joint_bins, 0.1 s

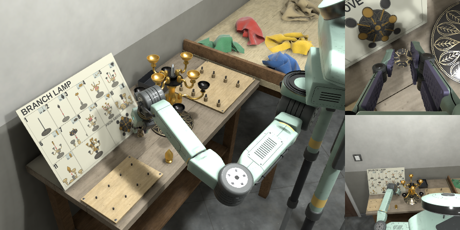R joints -68 81 77 111 89 77 10, 751 28 43, 30 -37 -88, -78 -63 0, 25. Torso joints 610. Base. Camera 404 1016 981, 17 -75 -64, -97 -24 2

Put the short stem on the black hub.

130 133 121 123 121 133 129 30 128 128 128 128
